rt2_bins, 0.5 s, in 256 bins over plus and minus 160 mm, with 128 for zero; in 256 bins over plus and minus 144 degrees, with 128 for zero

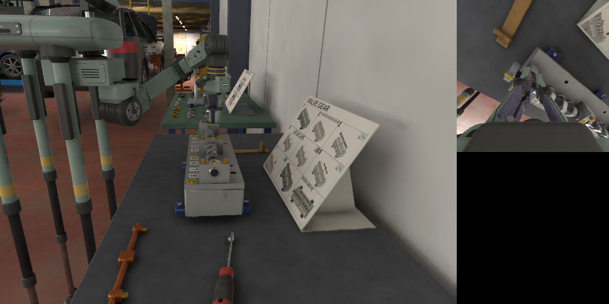R 567 -33 179, 0 0 -100, 62 -78 0, 6. Base. Camera 525 -1101 418, 8 94 -33, 100 -8 2

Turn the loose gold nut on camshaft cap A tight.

0 127 128 128 128 128 74 254 128 128 128
